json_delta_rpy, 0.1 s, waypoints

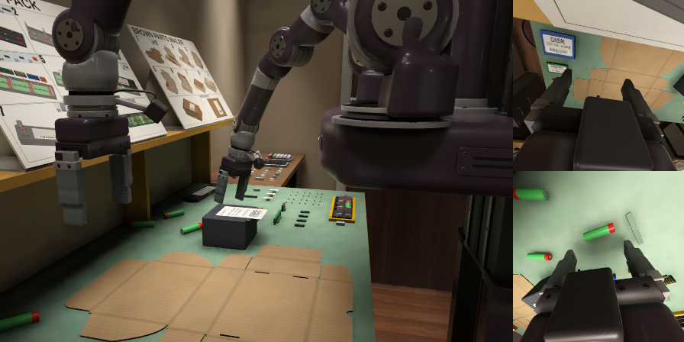R 462 -432 56, 21 6 -98, -35 -93 -14, 90. L 441 205 220, 0 0 -100, 0 -100 0, 94. Base. Camera 95 670 384, 24 -95 -21, -97 -25 1

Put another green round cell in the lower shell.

{"right": {"position": {"x": 24.5, "y": 9.5, "z": -12.4}, "rotation": {"roll": -8.3, "pitch": 0.5, "yaw": 11.7}}, "left": {"position": {"x": -0.6, "y": -0.3, "z": 0.3}, "rotation": {"roll": -0.1, "pitch": 0.0, "yaw": 0.0}}, "base": {"forward": 0.2, "left": 0.1, "turn_left": 0.0}}
